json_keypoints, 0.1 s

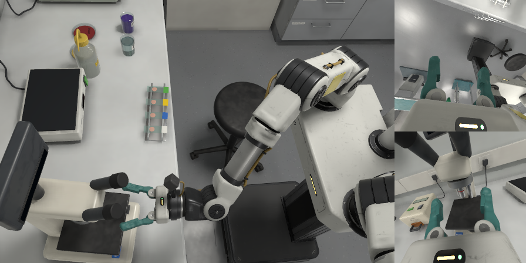R 641 126 255, 100 -5 0, -5 -100 0, 72. L 370 505 431, 0 0 -100, 0 -100 0, 72. Camera 579 327 947, -14 -47 -87, -99 11 10
{"right": {"points": [520.9, 131.4, 255.1, 642.9, 171.8, 255.1, 638.6, 79.9, 255.0]}, "left": {"points": [369.7, 505.4, 550.5, 369.5, 459.3, 430.6, 369.6, 551.3, 430.5]}}

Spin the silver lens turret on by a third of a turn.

{"right": {"points": [524.7, 143.3, 255.8, 648.5, 177.8, 255.3, 639.9, 86.2, 255.3]}, "left": {"points": [369.2, 505.1, 550.6, 369.2, 459.0, 430.6, 369.2, 551.0, 430.5]}}
